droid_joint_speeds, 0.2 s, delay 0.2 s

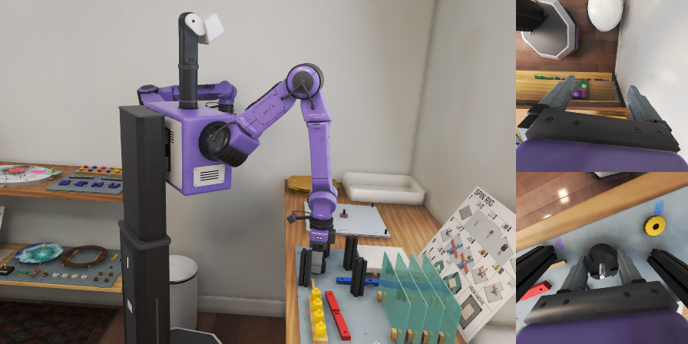R joints 151 28 -40 132 2 -9 0, 261 -457 28, 0 0 -100, 71 71 0, 53. L joints 168 82 24 125 -38 -117 32, 388 352 232, 0 0 -100, 71 71 0, 94. Torso joints 744. Base. Camera -562 -1345 666, 53 80 -29, 84 -54 5

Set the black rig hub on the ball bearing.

[0.50, -0.41, -0.21, 0.19, 0.12, -0.48, 0.12, 0.54, 0.01, 0.02, -0.01, 0.00, 0.00, -0.02, 0.01, 0.00, 0.000, 0.000, 0.000, 0.00]
